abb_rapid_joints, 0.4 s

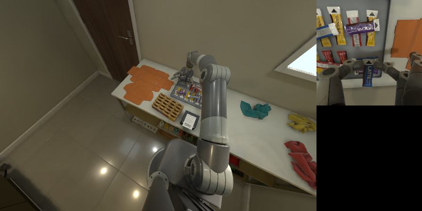R joints -15 67 10 54 -26 67 -80, 757 256 873, 3 6 -100, 11 99 6, 23, tips 0 -25 158, 30 113 166, 0 21 160, -30 113 166. Torso joints 806. Base. Camera 1 185 1659, 45 21 -87, 41 -91 0
MoveAbsJ [-14.6,66.5,9.9,54.0,-25.7,67.4,-79.8], vmax, fine, tool0;
g_MoveTo 22.9;
Set_thumb [0.0,-25.2,157.6];
Set_index [30.3,113.2,165.9];
Set_middle [0.0,21.0,160.4];
Set_ring [-30.3,113.2,165.9];
Set_torso [806.5];
Set_base [0.0,0.0,0.0];

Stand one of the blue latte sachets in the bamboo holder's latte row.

MoveAbsJ [-12.3,50.4,9.9,80.8,-9.3,42.5,-49.7], vmax, fine, tool0;
g_MoveTo 19.5;
Set_thumb [0.0,-23.7,157.2];
Set_index [30.3,113.1,166.0];
Set_middle [0.0,19.3,159.6];
Set_ring [-30.3,113.2,166.0];
Set_base [-0.1,0.0,0.0];
